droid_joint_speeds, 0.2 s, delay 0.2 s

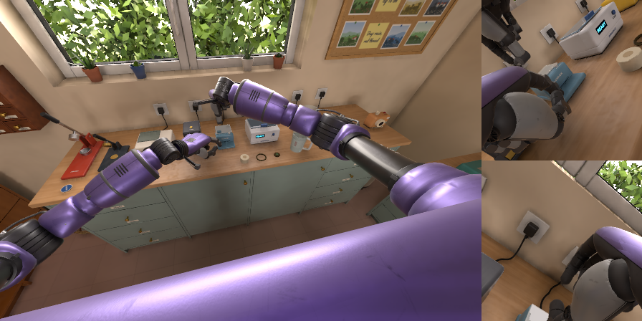R joints 73 14 -69 71 25 -67 58, 1046 -75 147, 26 0 -97, 97 0 26, 20, tips 29 49 196, 29 115 198, 11 76 130, -17 70 116, -37 68 105. L joints 49 26 -61 98 29 -50 30, 834 18 2, 24 -18 -96, -78 55 -29, 0, tips 57 -137 166, 50 -190 213, 9 -70 112, -18 -66 103, -38 -66 96. Torso joints 532. Camera 120 -17 690, 68 -15 -72, -22 -98 0

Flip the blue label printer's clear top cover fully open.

[-0.06, 0.03, -0.06, 0.07, 0.12, -0.11, 0.05, 0.88, 0.000, 0.000, 0.000, 0.000, 0.000, 0.000, 0.000, 0.000, 0.000, 0.000, 0.000, 0.000, 0.000, 0.000, 0.000, -0.01, 0.00, 0.00, -0.01, 0.00, 0.01, 0.00, 1.00, 0.000, 0.000, 0.000, 0.003, -0.007, 0.000, 0.000, 0.000, 0.000, 0.000, 0.000, 0.000, 0.000, 0.000, 0.000, 0.006]
